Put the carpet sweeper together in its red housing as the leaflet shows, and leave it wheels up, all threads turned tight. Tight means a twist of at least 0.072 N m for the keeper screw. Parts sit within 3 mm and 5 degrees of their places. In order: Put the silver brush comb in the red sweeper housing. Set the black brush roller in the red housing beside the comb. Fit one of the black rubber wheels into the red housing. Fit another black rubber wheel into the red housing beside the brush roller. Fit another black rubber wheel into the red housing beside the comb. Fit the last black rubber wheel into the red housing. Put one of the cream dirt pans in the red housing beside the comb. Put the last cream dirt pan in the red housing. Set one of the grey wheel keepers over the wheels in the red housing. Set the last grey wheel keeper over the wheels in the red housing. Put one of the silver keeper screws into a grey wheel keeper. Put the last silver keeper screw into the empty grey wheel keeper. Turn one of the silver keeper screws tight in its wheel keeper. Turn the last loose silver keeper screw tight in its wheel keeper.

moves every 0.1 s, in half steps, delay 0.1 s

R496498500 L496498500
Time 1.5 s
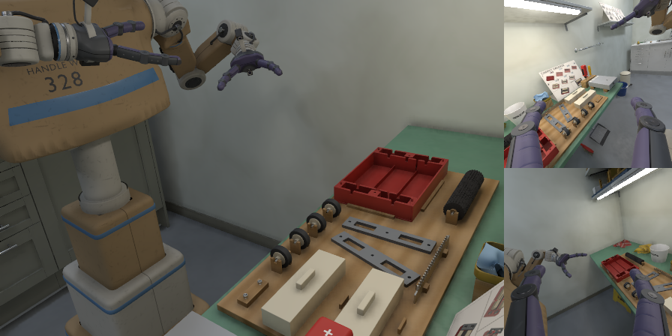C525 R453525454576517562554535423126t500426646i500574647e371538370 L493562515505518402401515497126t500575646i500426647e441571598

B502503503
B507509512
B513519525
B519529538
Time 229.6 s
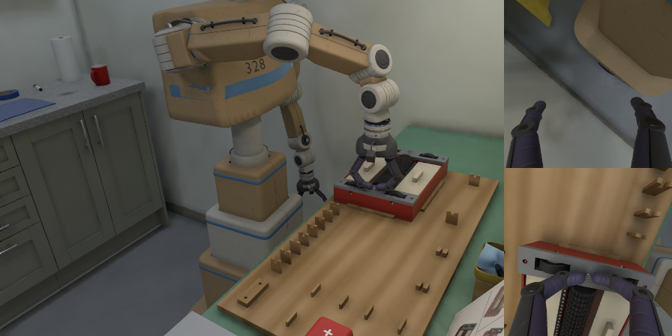C525 R563627479499600500410499544005t500489630i500511631e515530473 L539733633507600495401506487126t500575646i500426647e521609644

Ri500499500
Rt500501498i500496497
Ri500494496
Rt500502498i500493497
R498498500500508498500t500503499
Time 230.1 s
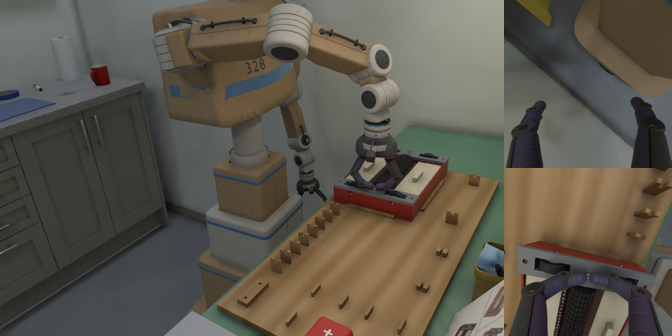C525 R563627479499600500410499544004t500489629i500510630e515530473 L539733633507600495401506487126t500575646i500426647e521609644

R498498500500524498500
R498498500500536500500
R498500500500542500500i500493496
R498500500500542500500
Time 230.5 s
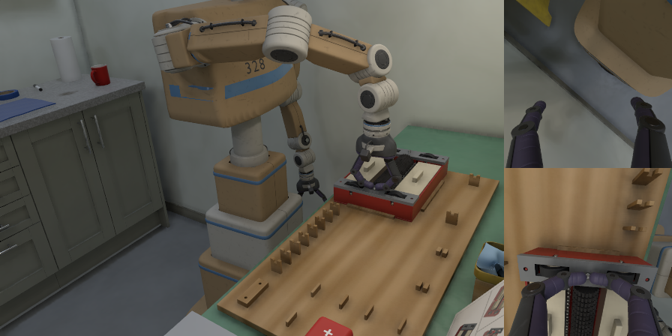C525 R563627479500600500424500565003t500490630i500510630e514531472 L539733633507600495401506487126t500575646i500426647e521609644

R498500498500542500500
R498500498500542500500
R498500498500542500500t500504498i500492496
R498500498500544500500
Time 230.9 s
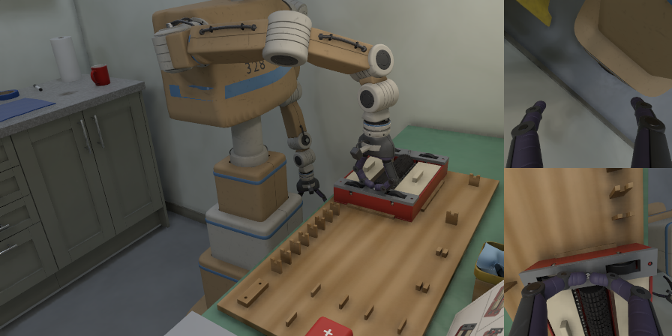C525 R563627479500600500442500582003t500490630i500510630e514533472 L539733633507600495401506487126t500575646i500426647e521609644

R498500498500544500500t500505497i500490495
R498500498500542500500
R498500498500542500500t500506497i500488494
R498500500500542500500
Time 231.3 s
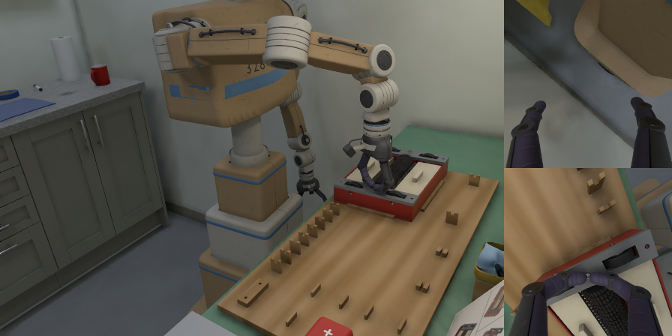C525 R563627479500600500472500596003t500490630i500510630e514535471 L539733633507600495401506487126t500575646i500426647e521609644

R498500498500542500500t500507496i500487493
R498500498500542500500
R498500498500542500500t500508495i500486492
R498500498500544500500i500485491
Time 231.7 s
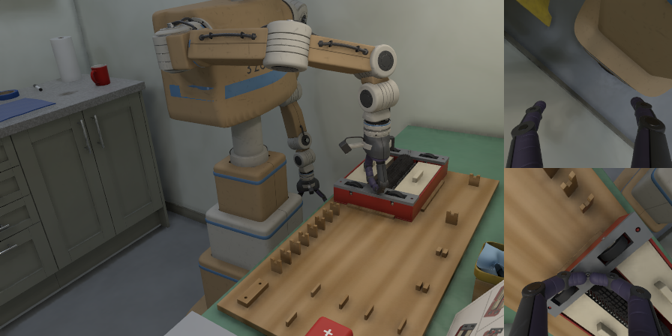C525 R563627479500600500497500600003t500490630i500510630e514537471 L539733633507600495401506487126t500575646i500426647e521609644

R498500498500544500500t500509494i500484490
R498500498500542500500
R496500498500542500500t500510493i500483489e502500500
R496500498500542500500
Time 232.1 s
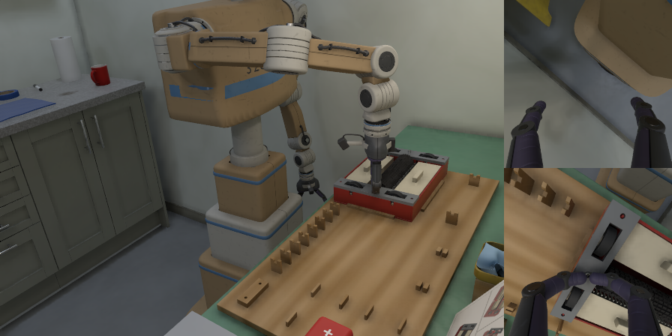C525 R563627479500600500530500595003t500490630i500510630e514538471 L539733633507600495401506487126t500575646i500426647e521609644

R496500498500542500500t500511493i500481488
R496500498500544500500e502494502
R496500498500544500500t500512492i500480487
R498502498498544500500i500480485
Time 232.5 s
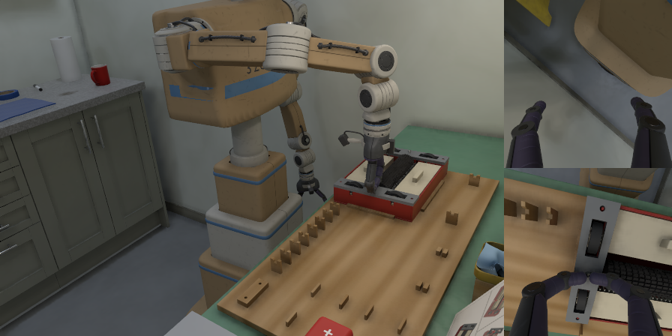C525 R563627479500600500554500584003t500490630i500509631e514537471 L539733633507600495401506487126t500575646i500426647e521609644

R498502498498544500500t500513491i500479485
R496502498500542502500e506502506
R496502498500542502500t500514490i500478484
R496502498500542500500
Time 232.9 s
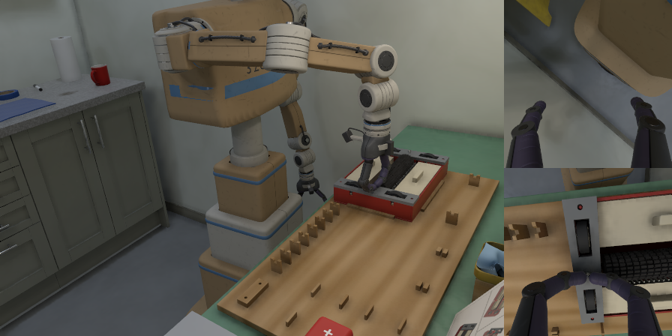C525 R563627479500600500578500562003t500490630i500509631e514537471 L539733633507600495401506487126t500575646i500426647e521609644

R496502498500544500500
R496502498500542500500e502500502
R496502500500542500500
R496502500500542500500
